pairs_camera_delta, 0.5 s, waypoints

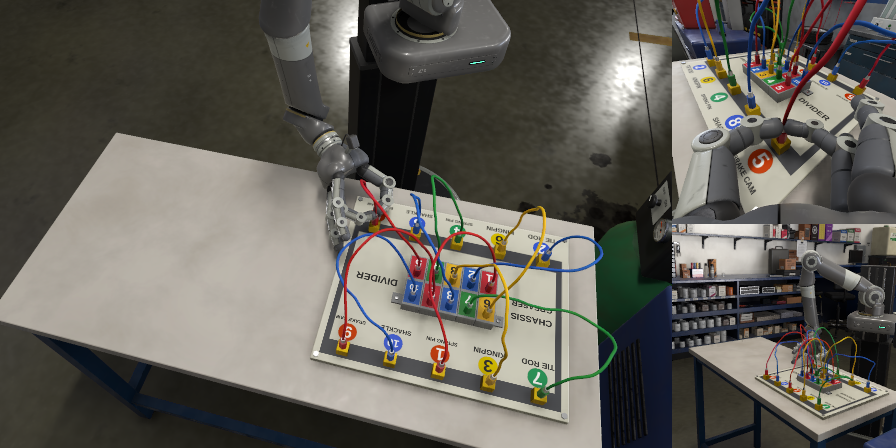R 85 -16 1045, 54 82 -20, -82 45 -36, 0, tips 0 -13 156, 30 96 176, 0 10 159, -30 96 176. Base. Camera 919, 0 -56 -83

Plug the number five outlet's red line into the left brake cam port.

position x=-17 y=-19 z=+8 rotation rx=+0.0 ry=-0.4 rz=+0.1 grip=+27 thumb thumb_x=+0 thumb_y=-13 thumb_z=+2 index index_x=+0 index_y=+29 index_z=-19 middle middle_x=+0 middle_y=+12 middle_z=+1 ring ring_x=+0 ring_y=+27 ring_z=-17 | base forward=+0 left=+0 turn_left=+0.0
